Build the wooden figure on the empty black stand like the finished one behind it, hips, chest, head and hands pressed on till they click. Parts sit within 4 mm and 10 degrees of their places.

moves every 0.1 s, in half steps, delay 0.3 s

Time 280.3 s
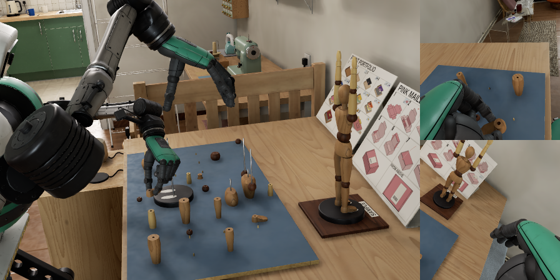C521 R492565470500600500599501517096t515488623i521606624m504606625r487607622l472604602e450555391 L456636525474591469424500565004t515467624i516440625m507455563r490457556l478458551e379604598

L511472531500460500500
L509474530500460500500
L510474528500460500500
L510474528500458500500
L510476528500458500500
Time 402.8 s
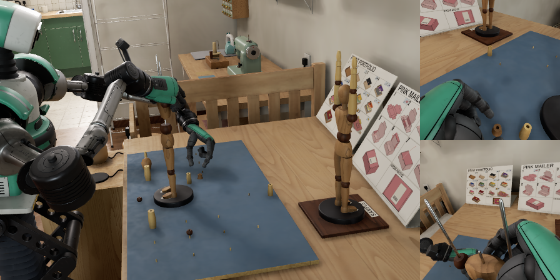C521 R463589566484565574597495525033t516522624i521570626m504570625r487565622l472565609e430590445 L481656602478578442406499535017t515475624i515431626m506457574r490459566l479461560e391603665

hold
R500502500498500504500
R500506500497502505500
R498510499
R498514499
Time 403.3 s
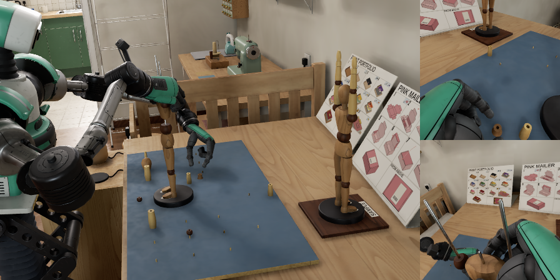C521 R463590566483565574597496525033t516522624i521570626m504570625r487565622l472565609e430590446 L481656602478578442406499535017t515475624i515431626m506457574r490459566l479461560e391603665

R498516499
R500514500
R500514500
R500514500
R499514502
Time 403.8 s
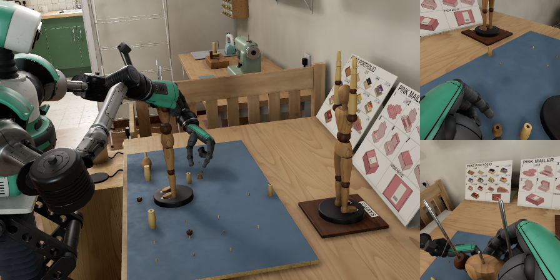C521 R463593566483566573597498525033t516522624i521570626m504570625r487565622l472565609e429591445 L481656602478578442406499535017t515475624i515431626m506457574r490459566l479461560e391603665

R499514502
R498518504
R498522504
R497522505t499542482r500495499
Rt503543481i499474491
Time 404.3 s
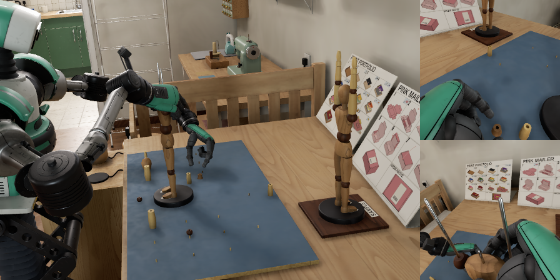C521 R463595566483565574597497525033t517523624i521570626m504570625r488565621l472565609e429592445 L481656602478578442406500535017t515475624i515431626m506457574r490459566l479461560e391603665

hold
hold
R498510504
R499502502r501494498
hold
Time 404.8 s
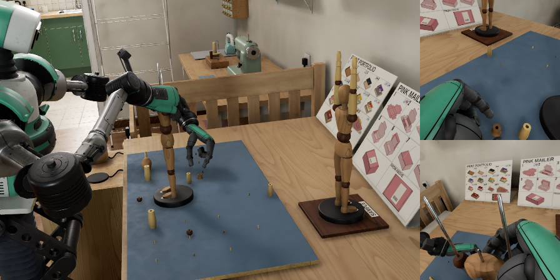C521 R463595566484565574597496525032t519523624i523570626m504570625r487564621l472565609e429593445 L481656602478578442406499535017t515475624i515431626m506457574r490459566l479461560e391603665

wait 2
Rt501536486i498477493m500489496r500496499
R499502502t500528491i498482495m500491497
R500498500t499520495i498486497m500493498r500498499
R501496498t499515497i499489498m501495499
R501492498t499512498i499491498r501498500
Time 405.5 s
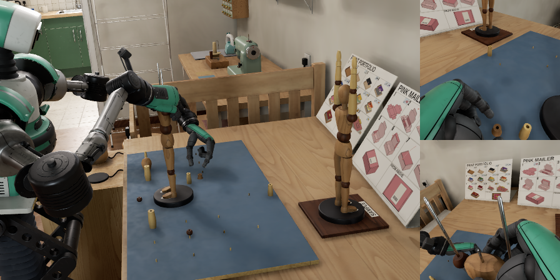C521 R463595566483566574597497525033t518523624i522570626m504570625r487564622l472565609e429592445 L481656602478578442406499535017t515475624i515431626m506457574r490459566l479461560e391603665

R498490499t499510498i499492498m501496499r501499500
Rt500509498i499493498m500497499
Rt501508498i500494499
Ri500495499m500498499
Rt502507499
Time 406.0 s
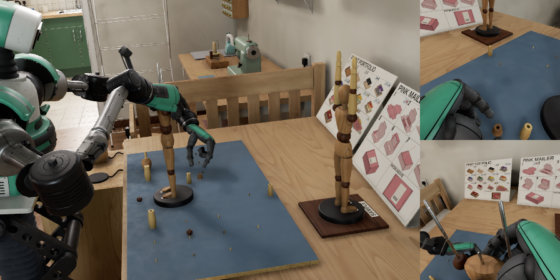C521 R463594566483566573597498525035t516520625i521570626m504570626r487565622l472565609e429592445 L481656602478578442406499535017t515475624i515431626m506457574r490459566l479461560e391603665

Ri500496499
Rt501503500i500498500m500499500r500499500 L500502496
Rt499500500i500501500m500499500r500499500 L504508488e509498496
Rt500499500m500501500r500501500l500501500e499492497 L504520484
Rt500498500i500502500m500502500r500502500l500502500 L505532482
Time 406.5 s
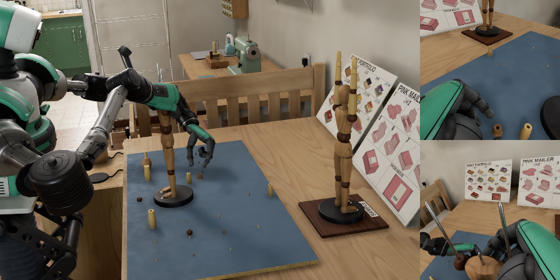C521 R463594566483566573597497525035t516520624i521570626m504571626r487565622l472565609e429592445 L481656602478578442406499535017t515475624i515431626m506457574r490459566l479461560e391603665

R501500494t500497500i500502500m500502500r500503500l500503500 L502536488t500499500i500502500
R503498486t500497500i500503500m500503500r500503500l500504500 L501530494t501495500i501506499m500500499r500500499l500500499
R508498468t500492500i500509500m500508500r500511499l500513500 L500518500t500498500i500503500m500499500r500501500l501500500
R513496450t500491500i500512500m500511500r501512500l500518500 L500508500501500498500t500496500i500505500m500500501l501500500
R515496438501500503500t499493500r500513500 Lt500496500i500504500m500500501r500500501l500500501
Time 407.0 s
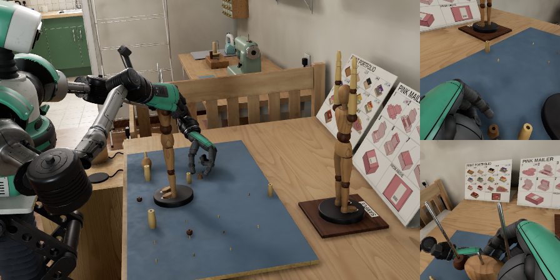C521 R463594565483566573597498525041t516517624i521573626m504573626r487568622l472568609e428591444 L482663598478578442406499535015t515474624i515432626m506457574r490459566l479461560e393605662

R518496432t499497500r500509500 Li500505500
R515498438t499509500i500491499m500493499r500495499l500495500 Lt500496500i501505500
R513500446498500499500t500508500m500488500r500495499l500490500 Lt499497500i500505500
R506514451496500500500i500489500r500493500l500495500 L500494500t499496500i500506500
R499536450494498499500t500504500m500495500r500495500l500495500 L500484500t500498500i500503499l500500499
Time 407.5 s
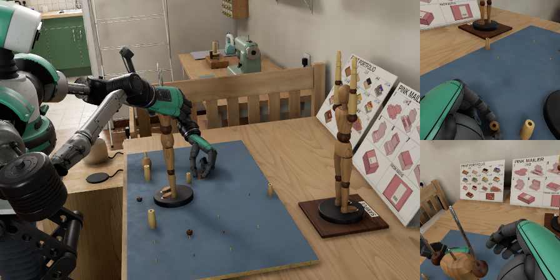C521 R467593550482565574597499525057t515511625i521583626m504583626r487583622l472585609e417588434 L482664598478578442406500535006t515469624i516439626m506457575r490460566l479461560e393606662

R490560447493498501500t500504500m500498500 L499464497500502500500t501493498i501507497m500500498r500500498l500500498
R480580449491498500500 L497442496500504500500t502488496i502511495m500500497r500500497l501500497
R474594455489498499500i500498499 L495422493500510500500t502487496i502512496
R471598460490496497500t500502500i500500499r500499500 L491406486500516500500t501487496i502512496m500500497r500500497l501499497e507462508
R469600464490494497500 L489394478500522500500m500500497r500500497
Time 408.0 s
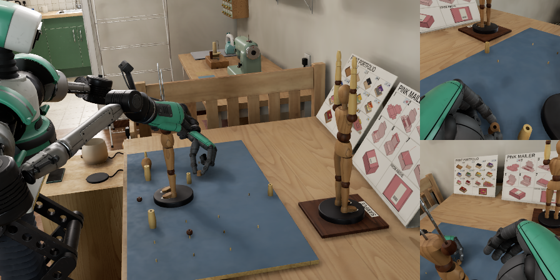C521 R466604537482569570597500526037t515520625i521572626m504572626r488573621l472575609e404585427 L482658598477578442407500536003t515467624i516442625m506456573r490460565l479461558e393603663

R468602467489494499500 L486392475500526500500m500500497l500500498
R468602470488494498500 L486392470499530502500m500500497r500500497l500500498
R468600472488494498500 L486396467501530503500
R467594473488492496500 L486396466500530500500t502487496m500500497r500500497l500499498e537464481
R469582477488494496500 L486398463500532500500e540462476
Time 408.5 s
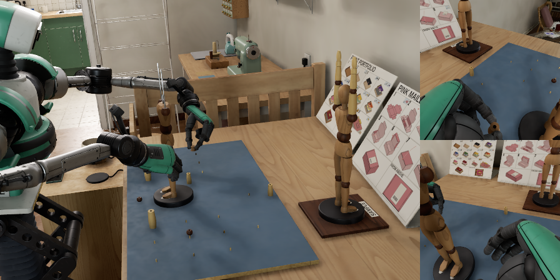C521 R458630528480575563595500530035t515522625i521572625m504572626r488572621l472575609e393582423 L479632593467579448415500553003t515467624i516442625m506456569r491460561l479460555e396595663

R474562484490496497500 L485398460500532500500m500500497r499499498l500499498e543460471
R481542490494498499500 L485398456499532502500
R489524494496498500500 L486402454499532502500m500500497r499499498l500499498
L487406452500532500500
R500500500 L486408450500534500500
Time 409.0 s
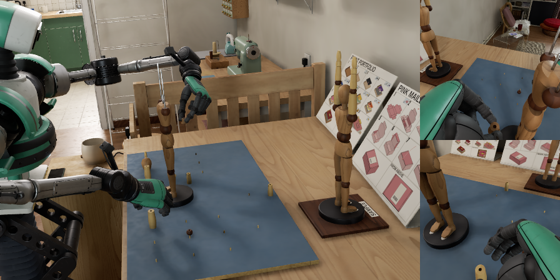C521 R452649523480581556594500534035t515522625i521572625m504572626r488572621l472575609e391582423 L474606584454579459432499574003t515467624i516442625m506456565r490459558l479459552e406586657

L483412446500534500500m500499499r500498499
L477424445500532500500e536456444
L471444448500528500500e526470455
L469468461500520500500e513482475
L472490476499514502500
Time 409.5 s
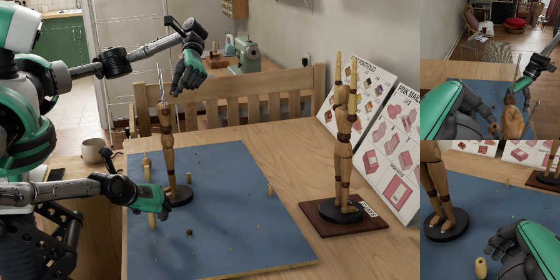C521 R451650523480581555594501534035t515522625i521572625m504572626r488572621l472575609e391582423 L470584572444579474456499590003t515467624i516442625m507455563r490458556l478458551e418576643

L480500491
L490504497
L497500501500500500500
hold
hold
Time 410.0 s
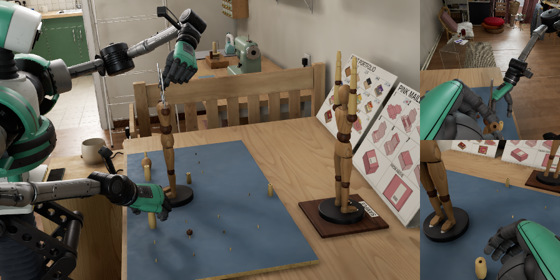C521 R451650523480581555594501534035t515522625i521572625m504572626r488572621l472575609e391582423 L464581566441579480466499594003t515467624i516442625m507455563r490457556l478458551e420574640

Ri500500501
Rt500496501i499505502m500496497r500499500 L500500500
Rt500486501i498512502m501483486r500489495l501494499
Rt500475500i496525500m502473468r501471475l505476490
Rt500473498i495525498m502477458r502468455l507466472
Rt500480498m502489464r501481456l506470458
Rt500488498i497510498m501499481r501495472l503486464
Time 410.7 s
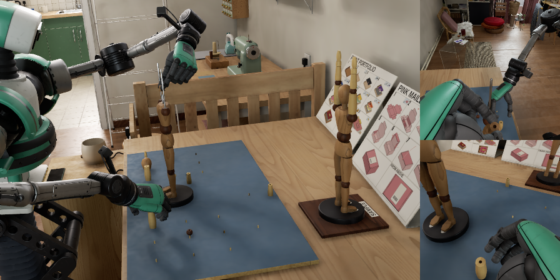C521 R451650523480581555594501534045t515509626i520585627m505555611r489559615l474567607e391582423 L464581566441579480467499594003t515467624i516442625m507455563r490457556l478458551e420574640

Ri499505499m500500492l500498477
Rl500501491
Rt500503501i500497501r500501496l500501496
Rt500509501i500492501 L498506499
Rt500514501i500486501 L498512499
